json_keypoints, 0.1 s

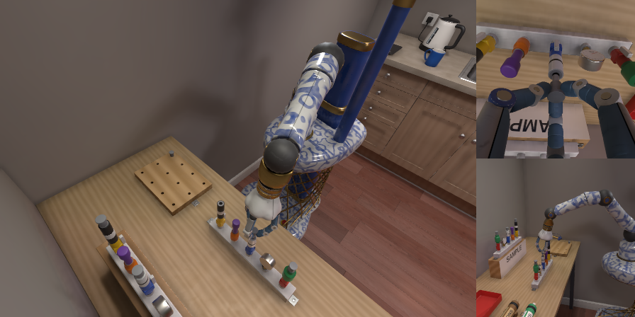R 568 316 972, 22 7 -97, 23 97 12, 12, tips 0 -14 146, 14 7 146, -11 6 146. Base. Camera 833 536 1587, -45 -54 -71, -81 59 7
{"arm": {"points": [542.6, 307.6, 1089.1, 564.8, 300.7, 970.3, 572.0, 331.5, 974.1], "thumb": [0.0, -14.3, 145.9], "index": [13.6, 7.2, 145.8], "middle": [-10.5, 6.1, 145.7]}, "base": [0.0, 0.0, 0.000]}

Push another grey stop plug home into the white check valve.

{"arm": {"points": [542.5, 307.0, 1078.0, 566.2, 305.9, 960.0, 570.8, 325.3, 962.4], "thumb": [1.0, -2.3, 139.9], "index": [0.3, -3.4, 137.6], "middle": [-0.4, -0.8, 139.7]}, "base": [-0.1, -0.2, 0.000]}
